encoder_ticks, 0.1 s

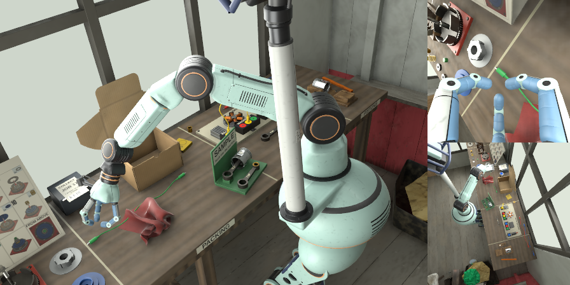R joints -43 56 75 48 29 91, 425 569 59, -1 57 -82, 4 -82 -57, 26, tips 0 -22 133, 18 10 133, -18 11 133. Torso joints 300. Base. Camera -510 840 947, 62 -53 -58, -70 -70 -11
1554,2681,2900,2593,2383,3081,26,0,-22,133,18,10,133,-18,11,133,300,0,0,2048

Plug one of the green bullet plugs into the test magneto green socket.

1548,2727,2854,2593,2378,3085,27,0,-21,133,18,10,132,-18,11,133,300,0,0,2048
